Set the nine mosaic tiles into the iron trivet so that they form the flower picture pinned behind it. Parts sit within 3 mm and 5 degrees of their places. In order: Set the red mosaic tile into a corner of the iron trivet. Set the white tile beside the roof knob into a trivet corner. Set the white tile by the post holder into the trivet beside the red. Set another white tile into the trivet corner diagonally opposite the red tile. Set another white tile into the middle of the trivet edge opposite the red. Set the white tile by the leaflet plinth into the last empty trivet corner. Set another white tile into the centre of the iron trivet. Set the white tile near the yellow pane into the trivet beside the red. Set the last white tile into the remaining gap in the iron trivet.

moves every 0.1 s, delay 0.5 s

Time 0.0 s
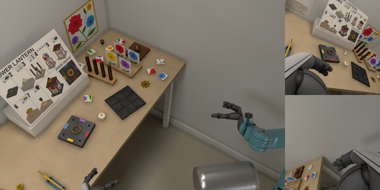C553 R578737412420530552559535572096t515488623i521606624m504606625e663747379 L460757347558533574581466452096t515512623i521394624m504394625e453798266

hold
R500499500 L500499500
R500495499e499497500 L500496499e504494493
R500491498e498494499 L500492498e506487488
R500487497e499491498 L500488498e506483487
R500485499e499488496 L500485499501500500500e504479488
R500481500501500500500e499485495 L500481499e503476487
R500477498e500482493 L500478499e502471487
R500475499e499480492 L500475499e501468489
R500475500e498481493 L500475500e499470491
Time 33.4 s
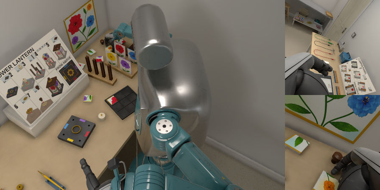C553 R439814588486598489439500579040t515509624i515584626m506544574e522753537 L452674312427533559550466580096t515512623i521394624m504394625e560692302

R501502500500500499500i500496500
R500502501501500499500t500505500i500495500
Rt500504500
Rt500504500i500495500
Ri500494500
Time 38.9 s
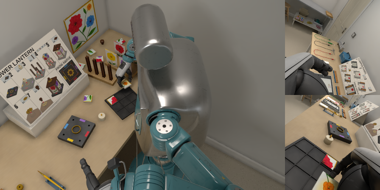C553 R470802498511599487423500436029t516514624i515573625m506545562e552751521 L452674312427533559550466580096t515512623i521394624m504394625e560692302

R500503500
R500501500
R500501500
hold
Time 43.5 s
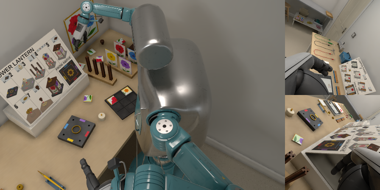C553 R400770548481598508459499409040t515509624i515584626m506544574e485729550 L452674312427533559549466580096t515512623i521394624m504394625e560692302

R505523495
R502514497
R501507499
R501503499
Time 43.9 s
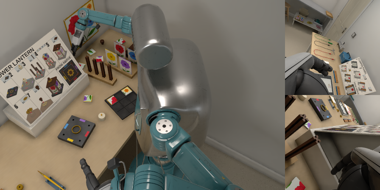C553 R398787549475596509466500406040t515509624i515584626m506544574e481736545 L452674312427533559550466580096t515512623i521394624m504394625e560692302

hold
hold
hold
R498507500
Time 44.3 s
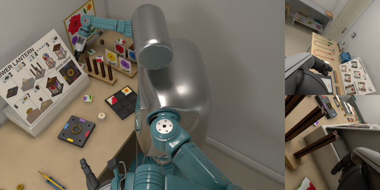C553 R399794548474596509466500406040t515509624i515584626m506544574e482739544 L452674312427533559550466580096t515512623i521394624m504394625e560692302

R497515500
R495523500
R494528501
R494530501500501500500
R496528500
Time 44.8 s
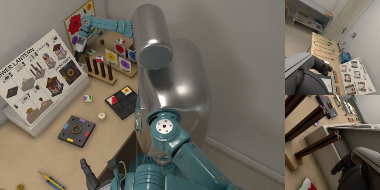C553 R399795548474596509466500406040t515509624i515584626m506544574e482739543 L452674312427533559550466580096t515512623i521394624m504394625e560692302

R498522500
R499515500
R500509500
R500506500
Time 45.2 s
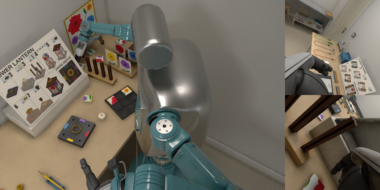C553 R397806548475596509466500406040t515509624i515584626m506544574e475742538 L452674312427533559550466580096t515512623i521394624m504394625e560692302

R500503500
hold
hold
Rt500503500i500499500
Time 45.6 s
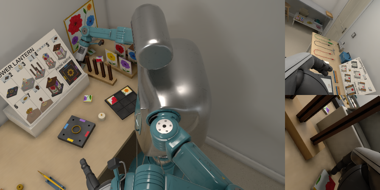C553 R396814548474596509466500406040t515509624i515584626m506544574e471743534 L452674312427533559550466580096t515512623i521394624m504394625e560692302

R500501500500500499500t500505500i500496500
hold
R500501500500500500500t500504500
Rt500504500i500496500
Ri500496500
Rt500504500i500495500
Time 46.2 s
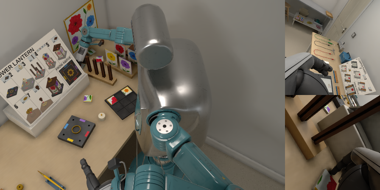C553 R396814548474596509466500406040t515509624i515584626m506544574e470743534 L453674312427533559550466580096t515512623i521394624m504394625e560692302

Rt500504500i500494500
hold
R501500501t501504500i501494500
R501495501t501500500i501497500
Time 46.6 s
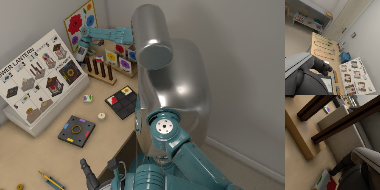C553 R396814548475596509466500406033t515514624i515580626m506544574e470743534 L453674312427533559550466580096t515512623i521394624m504394625e560692302

R500486500t501504499i501493499m500500499
R500474500t500508499i501491498m500500497
R501464500500500501500t500509499
R501452499t500510499m500500497
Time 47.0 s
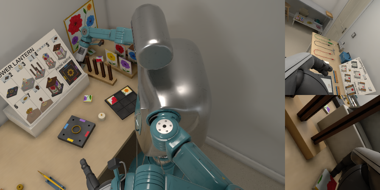C553 R396814548475596509466500406029t515516625i514577626m506544574e470743534 L452674312427533559550466580096t515512623i521394624m504394625e560692302

R502444498500499500500m500500497
R504441496500497500500m500500497
R507442494499496500500m500500497
R513445489499494500500e514478517
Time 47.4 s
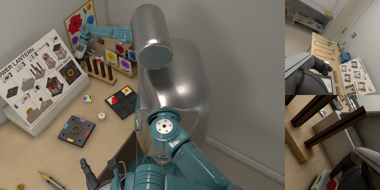C553 R397801548474596510466500406028t515516624i515574625m506544572e476742539 L452674312427533559550466580096t515512623i521394624m504394625e560692302

R519448484499492500500m500500497
R527456477500488499500
R533464471500485499500m500500497
R538474467499482500500
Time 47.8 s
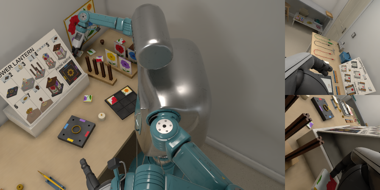C553 R398779547474596509469500405028t515516624i515575625m506544568e482735547 L452674312427533559550466580096t515512623i521394624m504394625e560692302

R541481465499481500500
R542488463499480500500t501509499m500501498
R543493463499480499500
R543498463499480499500
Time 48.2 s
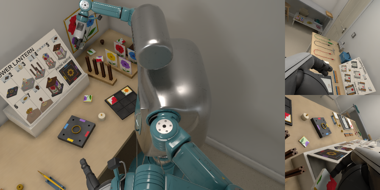C553 R409759537473596506485501401028t515516624i515575625m506544565e491726553 L452674312427533559550466580096t515512623i521394624m504394625e560692302

R543501463499480499500
R543506463499480499500
R542511463499480500500
R540517464499480500500
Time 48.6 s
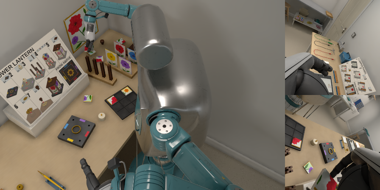C553 R430753519472596497517502401028t515516624i515575625m506545563e500727554 L452674312427533559550466580096t515512623i521394624m504394625e560692302

R538525466499482499500
R532536472499485499500
R525545478499488499500
R516552485499492500500
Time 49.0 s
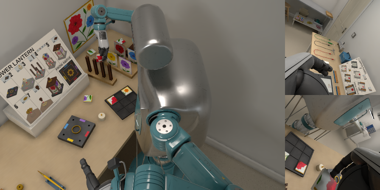C553 R448756503474596489545502411028t515516624i515575625m506545563e506735552 L452674312427533559550466580096t515512623i521394624m504394625e560692302

R509555491499496500500
R504550496
R502541499500499500500
R501529500
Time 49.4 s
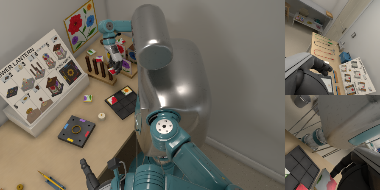C553 R461773492478596483562501422028t515516624i515575625m506545563e513742547 L452674312427533559550466580096t515512623i521394624m504394625e560692302

R500520500
R500512500
R500506500
hold
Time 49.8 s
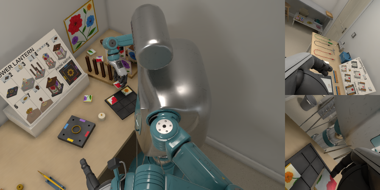C553 R463793490479596482565500424028t515516624i515575625m506545563e518748542 L452674312427533559550466580096t515512623i521394624m504394625e560692302

hold
hold
R499506499
R498512498500501500500
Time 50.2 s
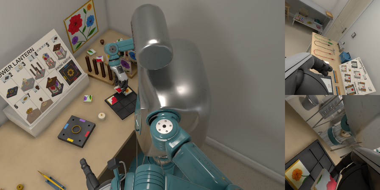C553 R463798490479596482565500424028t515516624i515575625m506545563e519750541 L452674312427533559550466580096t515512623i521394624m504394625e560692302

R497517496
R497520495500502500500
R498520496
R499516498
R500511499
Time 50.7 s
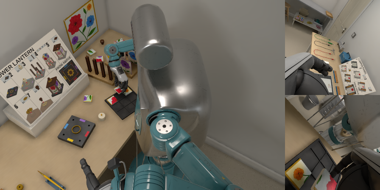C553 R463801489479596482564500423028t515516624i515575625m506545563e519751540 L452674312427533559550466580096t515512623i521394624m504394625e560692302

R500507500
R500504501
hold
R500500500
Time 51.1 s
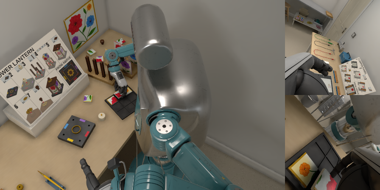C553 R462809488479596483563500422028t515516624i515575625m506545563e519754538 L452674312427533559550466580096t515512623i521394624m504394625e560692302

hold
hold
R500500499
hold
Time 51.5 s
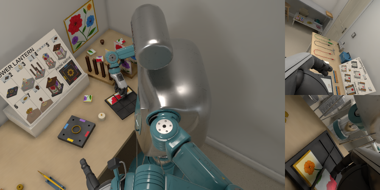C553 R462811488478596483563500422028t515516624i515575625m506545563e519754537 L452674312427533559550466580096t515512623i521394624m504394625e560692302

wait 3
Rt500505500i500496500
Rt500501500i500499500
Rt500499500i500501500
Rt500498500i500501500
Rt500498500i500502500
Rt500497500i500503500m500500501
Rt500495500i500506500m500499505
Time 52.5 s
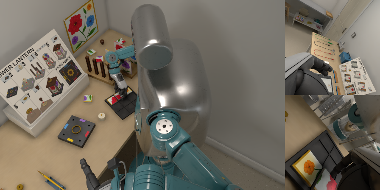C553 R462811488478596483563500422030t515516625i515576625m506545563e519754537 L452674312427533559550466580096t515512623i521394624m504394625e560692302

Rt500496500i500506500m500498507
Ri500504500m500498508
Rm500500506
Rm500501504
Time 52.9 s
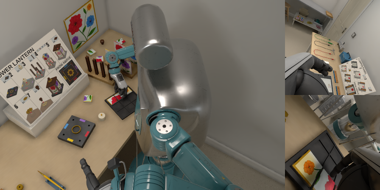C553 R462811488478596483563500422033t515514625i515578625m506545563e519754537 L452674312427533559550466580096t515512623i521394624m504394625e560692302

Rm500501503
hold
hold
R500493500i500501500
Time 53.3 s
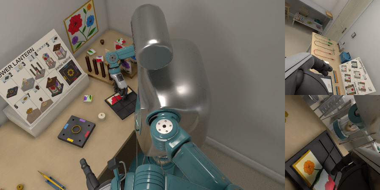C553 R462811488478596483563500422038t515510625i515583625m506543572e519754537 L452674312427533559550466580096t515512623i521394624m504394625e560692302

R500484500
R500473500e500494505
R500464500500501500500e499492507
R499454503500504499500e499488511
R498447507501508498500e498486513
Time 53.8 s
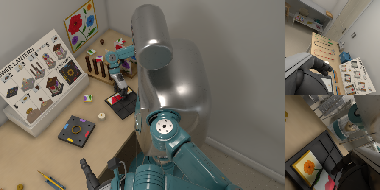C553 R462808488478596483563500422039t515510625i515583625m506544574e519754537 L452674312427533559550466580096t515512623i521394624m504394625e560692302

R497448514502516497500e503486511
R495455520502523495500e508489507
R494465525502528494500e511493503
R492475528502531493500
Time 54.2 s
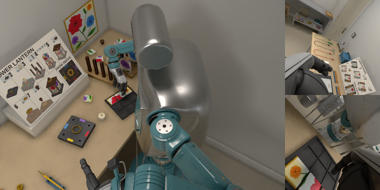C553 R462791489478596484559500420039t515510625i515584625m506544574e518750541 L452674312427533559550466580096t515512623i521394624m504394625e560692302

R491483530501533493500
R490487531500534493500
R490491532499533493500
R490493532499533493500
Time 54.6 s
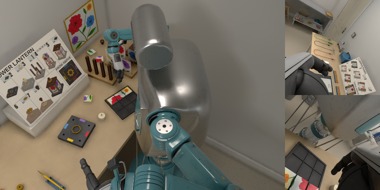C553 R460773498481598495528501404039t515510625i515584625m506544574e521745544 L452674312427533559550466580096t515512623i521394624m504394625e560692302

R490494532498533493500
R489495533498533493500
R489497533497532494500
R489499533496532495500
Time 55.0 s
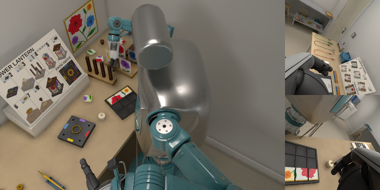C553 R456768510490599501485500401039t515510625i515584625m506544574e526745543 L452674312427533559550466580096t515512623i521394624m504394625e560692302

R488499534495533495500
R488499535495533496500
R488501535495532497500
R488502535494532497500
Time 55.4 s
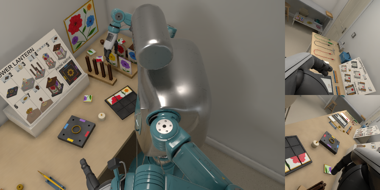C553 R451766526502600498435500424039t515510625i515584625m506544574e528746542 L452674312427533559550466580096t515512623i521394624m504394625e560692302

R487502536494532498500
R487504537494532499500
R486506537494532500500
R485507537494532501500
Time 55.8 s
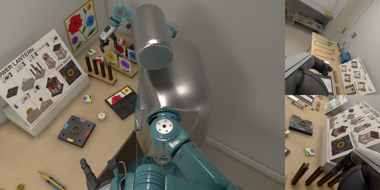C553 R446766541505599488407500464039t515510625i515584625m506544574e528747541 L452674312427533559550466580096t515512623i521394624m504394625e560692302

R484509537494531502500
R482511537494530503500
R479516538495529503500
R477522538496528503500
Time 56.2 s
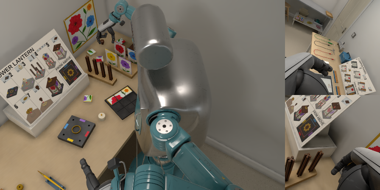C553 R441768555499597477400501506039t515510625i515584625m506544574e526748541 L452674312427533559550466580096t515512623i521394624m504394625e560692302

R475530535497523503500
R474537530499517503500
R477538521500510501500
R483535513t500499500
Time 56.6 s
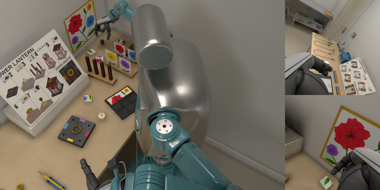C553 R431774573483594471416501554039t515510625i515584625m506544574e521750540 L452674312427533559550466580096t515512623i521394624m504394625e560692302

R489527508501501501500
R493520504
R496512502501500500500
R498506501
